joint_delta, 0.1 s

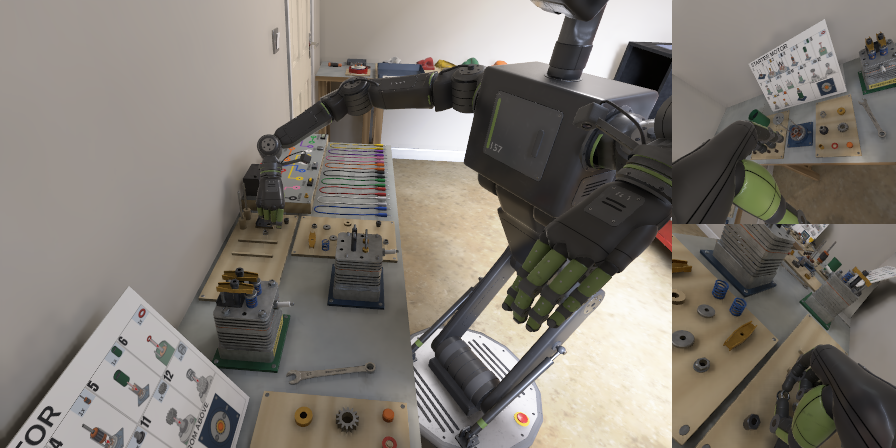R joints 73 54 -100 56 141 -58 -93, 524 -363 20, 2 5 -100, 31 95 6, 2, tips 18 34 106, 18 58 108, 7 44 66, -10 41 59, -21 40 53. L joints 54 71 -16 123 76 -102 37, 405 343 339, 0 0 -100, -100 0 0, 96, tips 15 12 123, 21 -106 124, 4 -106 125, -13 -107 122, -28 -104 102. Torso joints 445. Base. Camera 780 530 652, -36 -74 -56, -90 43 2

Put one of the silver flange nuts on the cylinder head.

R509505500511494498511498t500502499i501497498m500500500r500500500l500500500 B500500500
